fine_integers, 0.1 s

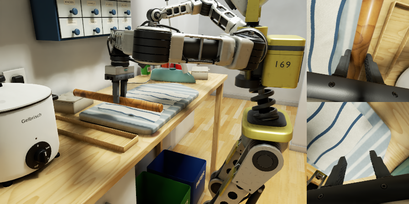R 488 -159 182, 3 1 -100, 76 -65 2, 49. L 453 254 105, 2 11 -99, 13 99 11, 29. Base. Camera 32 974 380, 35 -87 -33, -93 -37 -1
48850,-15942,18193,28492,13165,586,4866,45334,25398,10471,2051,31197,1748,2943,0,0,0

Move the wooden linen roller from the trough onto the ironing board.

49581,-16394,17276,29413,10863,838,4866,43861,20455,10241,2202,31258,1291,1956,-5,-3,0
